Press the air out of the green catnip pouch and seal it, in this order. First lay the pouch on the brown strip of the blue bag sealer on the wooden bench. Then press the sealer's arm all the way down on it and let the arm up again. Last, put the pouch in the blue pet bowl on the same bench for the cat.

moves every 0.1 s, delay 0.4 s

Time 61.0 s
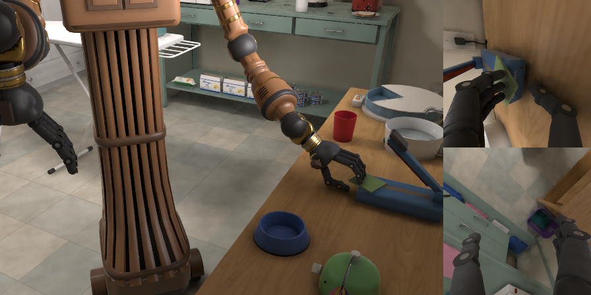C528 R417590408500600500596500530126t500425645i523574647m500574647r477574647e393558486 L595665514572558461449581528040t500529644i523471646m500471646r477472646e517591604

L501498500498500497500t500495501i500506500m500507500r500506500
L502498500498500497500t500496500i500505500r500505500
L502498500498500497500t500495500i500506500m500505500r500506500
L501498499498500497500t500495500m500505500
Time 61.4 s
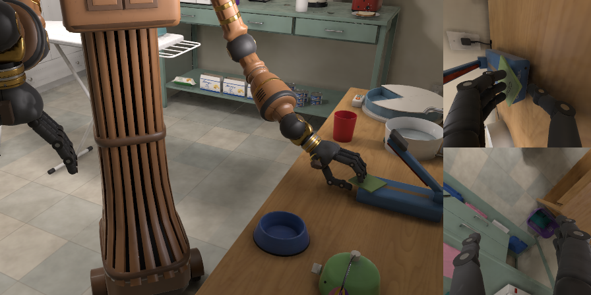C528 R417590408500600500596500530126t500425645i523574647m500574647r477574647e393558486 L595664514574554460452584526035t500526644i523473646m500473647r477473646e517592603

L501498500499500497500t500495500i500505500m500505500r500506500
L501498500499500497500t500495500i500505500m500505500r500505500
L501498500498500497500t500495500i500505500m500505500r500505500
Lt500495500i500505500m500505500r500505500
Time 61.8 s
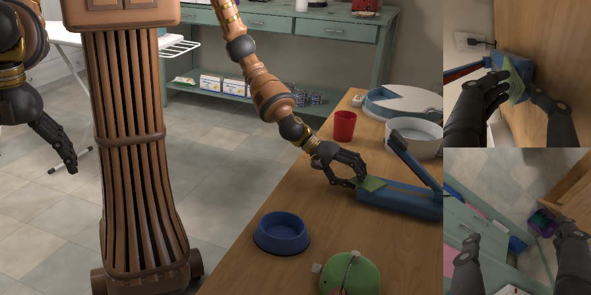C528 R417590408500600500596500530126t500425645i523574647m500574647r477574647e393558486 L596663513576550459456587524025t500523645i523479647m500479647r477479647e516592603

Lt500499500i500501500m500501500r500501500
L500499500t500496498i500502499m500502499r500502499
Lt500495500i500505500m500505500r500505500
hold
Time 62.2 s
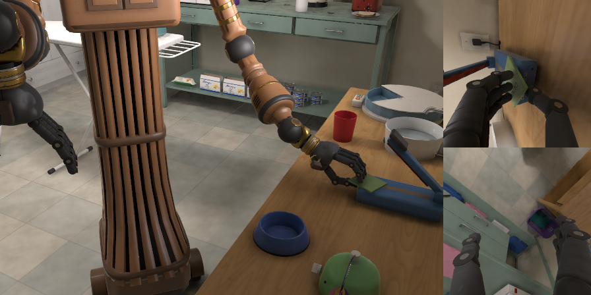C528 R417590408500600500596500530126t500425645i523574647m500574647r477574647e393558486 L597662513579545457461589521013t500517645i523485647m500485647r477485647e515592602

Lt500502500m500499500r500501500
Lt500498499i500500499m500501499
Lt500493496i500501498m500503498r500502498
Lt500488495i500503498m500505498r500504498
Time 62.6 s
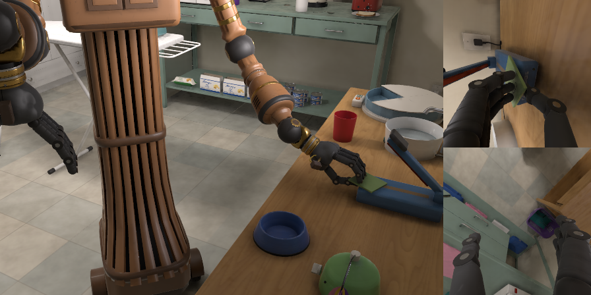C528 R417590408500600500596500530126t500425645i523574647m500574647r477574647e393558486 L597662513579544457461590521007t500513644i523488646m500488646r477488646e515592602

hold
Lt500491496i500504498m500505498r500505498
Li500505498m500506498
hold
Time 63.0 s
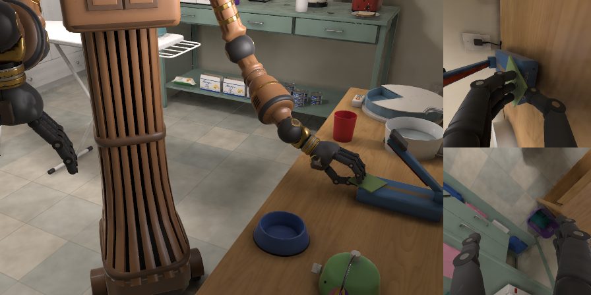C528 R417590408500600500596500530126t500425645i523574647m500574647r477574647e393558486 L597662513579544457461590521005t500513644i523490646m500490646r477489646e515592602

Lt500492497
L498497500
L493487498502502500500
L487477495504504499500
L477470490506508499500
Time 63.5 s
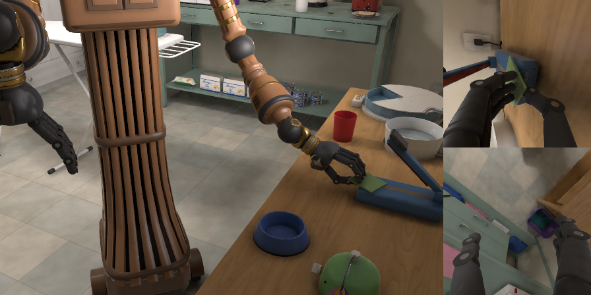C528 R417590408500600500596500530126t500425645i523574647m500574647r477574647e393558486 L597662513579544457461590521003t500511644i523490646m500490646r477489646e515592602

L469470485509511499500
L465481479511512499500
L462492474511514499500
L461497472511515498500
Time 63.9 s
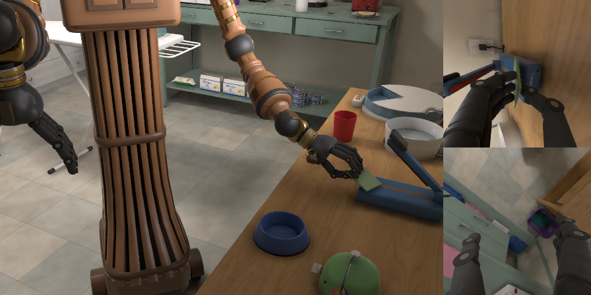C528 R417590408500600500596500530126t500425645i523574647m500574647r477574647e393558486 L593655511577545456463589527001t500510643i523491646m500490646r477490646e515592606

L462498472512514498500
L462497473512514499500
L461497473511515499500
L461497473511515499500
